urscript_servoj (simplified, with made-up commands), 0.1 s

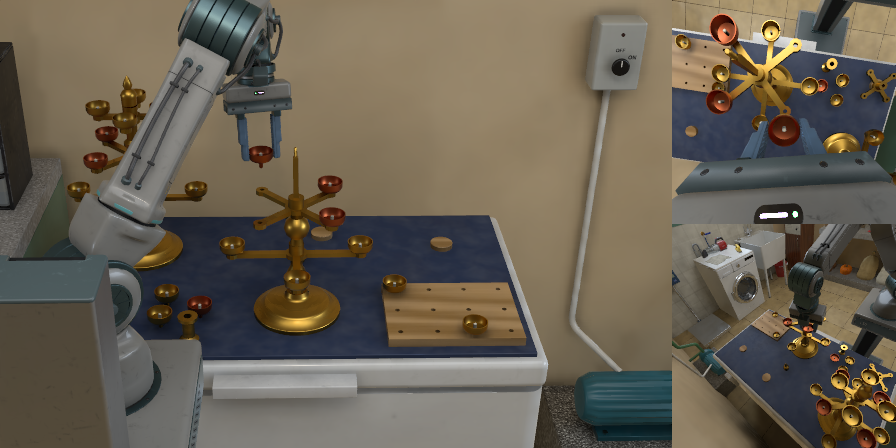R joints 54 35 48 88 -30 81 -14, 513 -212 289, -21 -5 -98, -23 97 0, 43. Torso joints 605. Base. Camera -1047 -278 1019, 87 -4 -49, -4 -100 1
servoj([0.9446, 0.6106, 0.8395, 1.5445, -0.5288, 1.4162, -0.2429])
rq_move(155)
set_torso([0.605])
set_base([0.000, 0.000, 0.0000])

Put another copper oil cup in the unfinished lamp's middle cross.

servoj([0.9430, 0.6097, 0.8417, 1.5481, -0.5272, 1.4121, -0.2440])
rq_move(178)
set_base([0.000, 0.000, -0.0003])
